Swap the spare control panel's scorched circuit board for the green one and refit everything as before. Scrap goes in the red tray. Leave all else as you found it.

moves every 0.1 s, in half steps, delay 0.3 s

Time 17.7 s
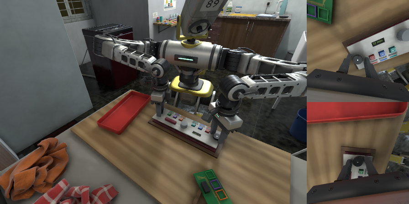C536 R505612382500600500530500595039e444546419 L556612343500600500472500596039e627559354

R500500500500396500500 L500498500500396500500
R500500500500388500500 L500498500500388500500
R500500500500386500500 L500498500500386500500e497492501
R500500500500388500500 L500498500500388500500
R500500500500388500500e499512497 L500498500500388500500
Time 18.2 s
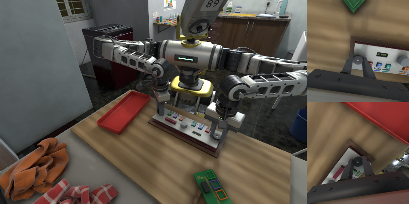C536 R505612382500600500464500593027e443548419 L556612343500600500418500558027e628557354

R500500500500386500500 L500498500500386500500
R500500500500386500500 L500498500500386500500e497492501
R500500500500386500500 L500498500500386500500
R500500500500386500500e498508499 L500498500500386500500
R500500500500388500500 L500498500500388500500
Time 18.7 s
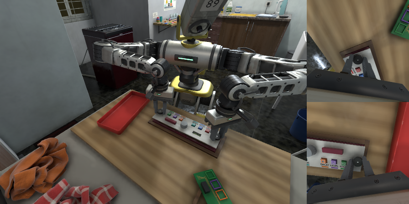C536 R505612382500600500401500516027e442552418 L556612343500600500409500459027e628556354

R500500500500388500500 L500498500500388500500e497490501
R500500500500386500500 L500498500500386500500
R500500500500386500500 L500498500500386500500
R502500501500386500500e498508499 L500498500500386500500
R502500501500386500500 L500498500500386500500
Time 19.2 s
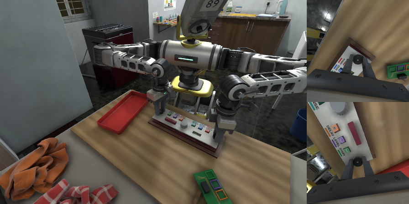C536 R505612382500600500435500424027e442555418 L556612343500600500489500401027e628555354

R502500501500386500500 L500498500500388500500e499490502
R500500500500388500500 L500498500500388500500
R500500500500388500500 L500498500500386500500
R500500500500386500500e500504500 L500498500500386500500e499488502
R500500500500386500500 L499498502500386500500
